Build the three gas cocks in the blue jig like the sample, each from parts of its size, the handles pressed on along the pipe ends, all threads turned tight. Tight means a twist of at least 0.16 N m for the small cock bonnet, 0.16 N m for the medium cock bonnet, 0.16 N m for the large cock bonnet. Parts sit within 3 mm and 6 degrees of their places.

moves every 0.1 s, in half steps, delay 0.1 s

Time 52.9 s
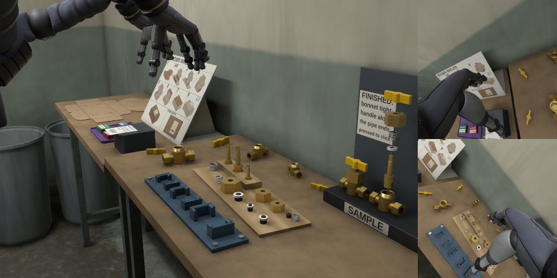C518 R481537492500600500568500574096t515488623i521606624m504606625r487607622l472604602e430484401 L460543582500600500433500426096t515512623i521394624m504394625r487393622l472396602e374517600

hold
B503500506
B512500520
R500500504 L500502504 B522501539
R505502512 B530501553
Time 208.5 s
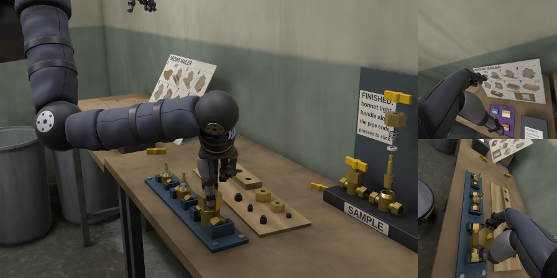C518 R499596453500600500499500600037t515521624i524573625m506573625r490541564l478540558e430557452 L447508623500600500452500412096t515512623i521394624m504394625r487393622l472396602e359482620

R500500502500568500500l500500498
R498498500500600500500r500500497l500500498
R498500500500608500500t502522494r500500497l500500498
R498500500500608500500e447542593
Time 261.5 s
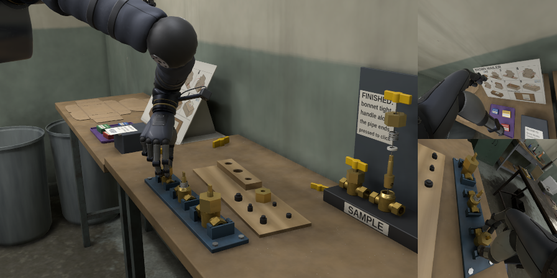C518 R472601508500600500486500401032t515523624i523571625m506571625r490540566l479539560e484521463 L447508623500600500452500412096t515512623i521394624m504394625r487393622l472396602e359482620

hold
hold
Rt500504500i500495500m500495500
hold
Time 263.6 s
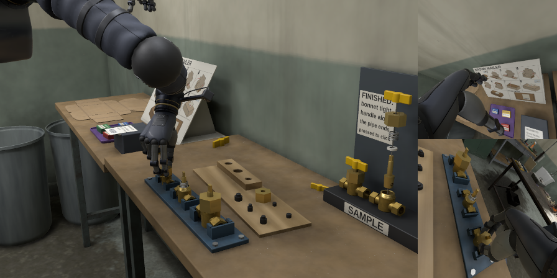C518 R472601507500600500461500408021t515528624i523564625m506565625r490541558l479540552e478528459 L447508623500600500452500412096t515512623i521394624m504394625r487393622l472396602e359482620

R500500500500606500500t502521494l500501499
R500500498500602500500r499502499e485468455
R498500498500602500500
R498500498500604500500e463478440
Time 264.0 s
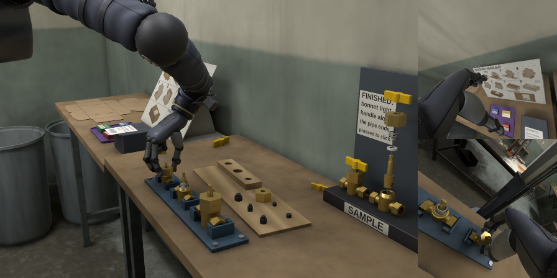C518 R472601508500600500407500462021t514528624i524564625m506565625r490542556l478541551e479519453 L447508623500600500452500412096t515512623i521394624m504394625r487393622l472396602e359482620

R500500500502606500500
R500500500502606500500
R498500498500606500500e414508429
R498500498500608500500e410504435
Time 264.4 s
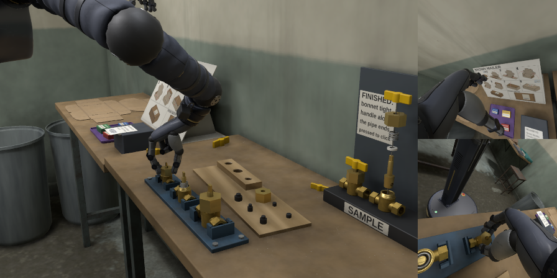C518 R472601508500600500405500530021t514528624i524564625m506565625r490543556l478542551e468517439 L447508623500600500452500412096t515512623i521394624m504394625r487393622l472396602e359482620

R498502498500606498500t505521493m499489496
R498502498500606498500
R498502498500604500500
R498500498500600500500
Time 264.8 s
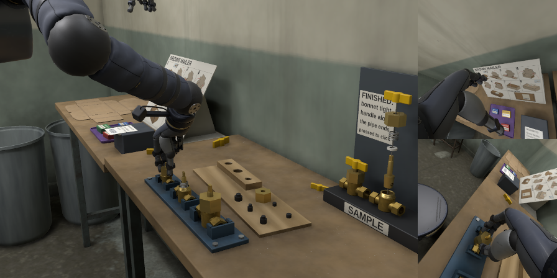C518 R472601508500600499464500593021t514529624i524564625m506564625r490543556l478542551e448519426 L447508623500600500452500412096t515512623i521394624m504394625r487393622l472396602e359482620

R498500498500598498500i498489496e373548489
R498500500500598498500e331592521
R498500500500600498500
R496500500500602498500e335604589
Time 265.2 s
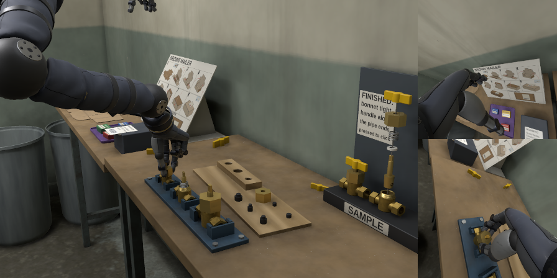C518 R472602507499600500536501593020t514530624i524565625m505564625r490543556l478542551e420529424 L447508623500600500452500412096t515512623i521394624m504394625r487393622l472396602e359482620

R496500502500604500500e375580593
R498500502498604500500e411564593
R500500502498606500500t504518494i497487496e441558593
R500500502500606500500e473556588
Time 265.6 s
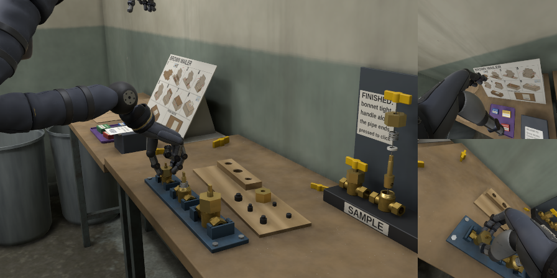C518 R472602507499600500591501541020t514530624i524565625m505564625r490543556l478542551e392547442 L447508623500600500452500412096t515512623i521394624m504394625r487393622l472396602e359482620

R500500502500606500500e506556578
R500500502498608500500e540556568
R500500502498608500500e566552562
R502500502498606500500e572550570
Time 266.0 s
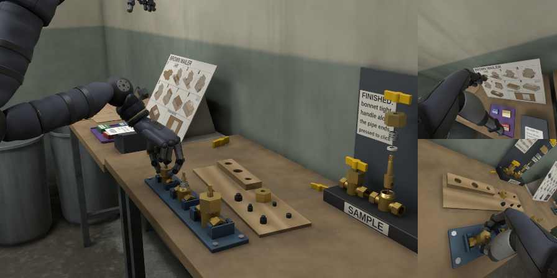C518 R472602507499600501596501473020t515529624i523565625m505563625r490543556l478542551e392559458 L447508623500600500452500412096t515512623i521394624m504394625r487393622l472396602e359482620

R502498500498590500500e554540573
R500498500498550500500
R500498500t502520494m501493497
Rt502515496i499491497m501496498
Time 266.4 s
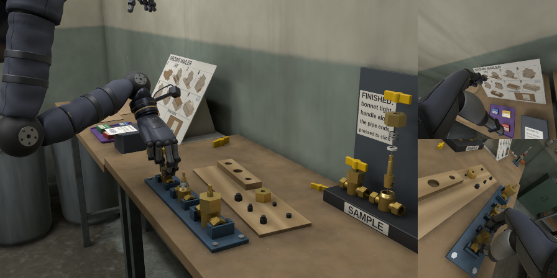C518 R472602508500600501557501418019t515529624i523564625m505562624r490543556l478542551e402567471 L447508623500600500452500412096t515512623i521394624m504394625r487393622l472396602e359482620

Rt501514497i499491498
hold
Rt501512497i499493498m500497499
Rt501505499i500497499m500498500
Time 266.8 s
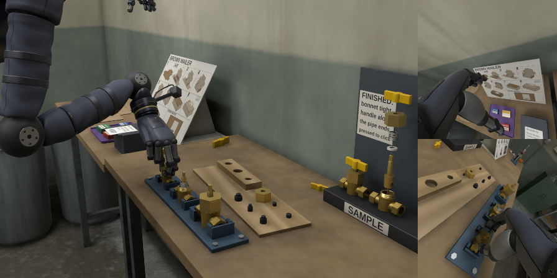C518 R472602507500600500555500416020t515528624i523564625m506562625r490543556l478542551e402567472 L447508623500600500452500412096t515512623i521394624m504394625r487393622l472396602e359482620

Rt500499500i500501500m500501500
Rt500498500i500502500m500502500
Rt500497500i499503500m500503500
Rt500496500i500504500m500504500
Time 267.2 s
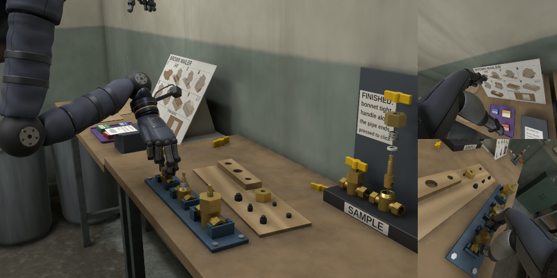C518 R472601507500600500555500416024t515526624i524566626m506564625r490543556l478542551e402567472 L447508623500600500452500412096t515512623i521394624m504394625r487393622l472396602e359482620

hold
Rm500504500r500499504l500499501
Rm500503500l501498505
Ri500501500r500498507l500499504
